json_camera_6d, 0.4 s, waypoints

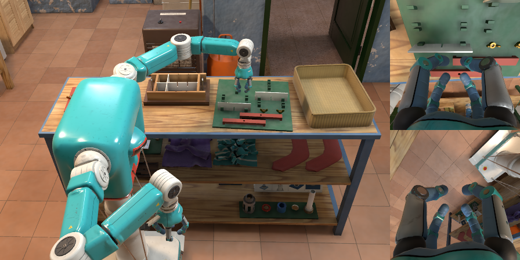R -73 312 1215, 4 76 65, 5 -65 75, 34, tips 0 -24 123, 24 0 123, 0 24 123, -24 0 123. L 229 -200 1891, 3 75 66, 79 -42 45, 28, tips 0 21 123, 21 0 124, 0 -21 123, -21 0 123. Base. Camera 1240, -4 -76 -65
{"right": {"position": [-0.073, 0.312, 1.215], "rotation": [-0.998, -0.004, 0.060, 0.048, -0.655, 0.754], "gripper": 0.034, "thumb": [0.000, -0.024, 0.123], "index": [0.024, 0.000, 0.123], "middle": [0.000, 0.024, 0.123], "ring": [-0.024, 0.000, 0.123]}, "left": {"position": [0.229, -0.200, 1.891], "rotation": [-0.611, -0.505, 0.610, 0.791, -0.419, 0.445], "gripper": 0.028, "thumb": [0.000, 0.021, 0.123], "index": [0.021, 0.000, 0.124], "middle": [0.000, -0.021, 0.123], "ring": [-0.021, 0.000, 0.123]}, "base": [0.000, 0.000, 0.000]}

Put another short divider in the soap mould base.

{"right": {"position": [-0.073, 0.312, 1.215], "rotation": [-0.998, -0.004, 0.060, 0.048, -0.655, 0.754], "gripper": 0.035, "thumb": [0.000, -0.024, 0.123], "index": [0.024, 0.000, 0.123], "middle": [0.000, 0.024, 0.123], "ring": [-0.025, 0.000, 0.123]}, "left": {"position": [0.231, -0.129, 1.945], "rotation": [-0.611, -0.505, 0.610, 0.791, -0.419, 0.446], "gripper": 0.028, "thumb": [0.000, 0.020, 0.123], "index": [0.021, 0.000, 0.124], "middle": [0.000, -0.021, 0.123], "ring": [-0.021, 0.000, 0.124]}, "base": [0.000, 0.000, 0.000]}
